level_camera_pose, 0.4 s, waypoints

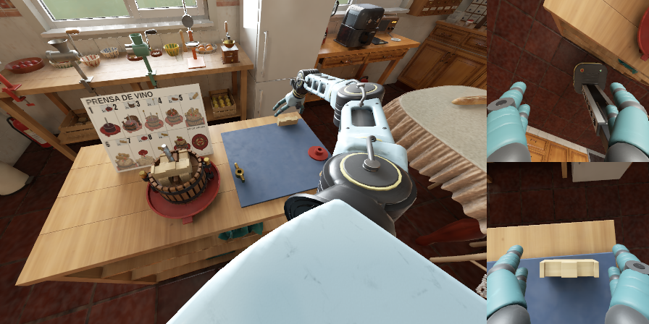R 233 502 732, -8 91 40, 98 0 20, 112, tips 18 -69 130, 19 69 129, -19 69 130, -19 -69 130. L -413 239 -91, 0 100 0, 72 0 69, 112, tips 19 66 131, 19 -66 131, -19 -66 131, -19 66 131. Base. Head -44 52. Camera 584, 0 79 61, 100 0 0
R558625433492591540598500520112t500500500i500500500m500500500r500500500 L397560227500600500572500569112t500500500i500500500m500500500r500500500 B500500500 E500500

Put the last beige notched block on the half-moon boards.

R559631433492591540598500520103t500513501i500490502m500492501r500513501
